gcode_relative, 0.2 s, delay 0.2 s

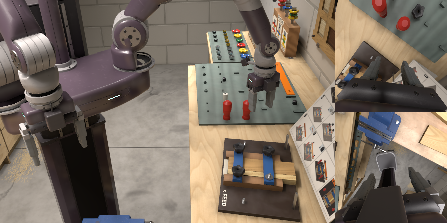R 321 -138 1162, 0 0 -100, 0 -100 0, 94. L 269 551 990, 1 1 -100, 21 98 1, 57. Base. Camera 957 -245 1630, -72 44 -54, 55 84 -4

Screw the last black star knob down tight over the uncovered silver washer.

T2 G91 G1 X-25.8 Y17.7 Z0.7 A-0.2 B0.3 C15.1 S56.9
